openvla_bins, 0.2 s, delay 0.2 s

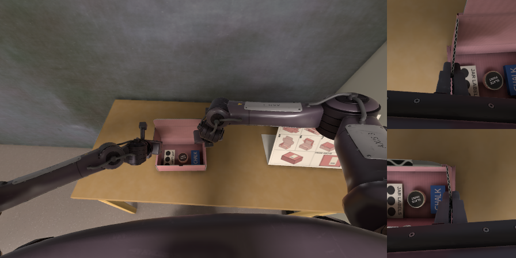R 55 46 725, -2 20 98, 99 -9 4, 2. L -180 63 736, 5 -8 100, 99 12 -4, 2. Base. Camera 803, 0 -57 -82

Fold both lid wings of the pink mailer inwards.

126 138 129 149 131 135 8 130 137 131 148 126 121 8 128 128 128
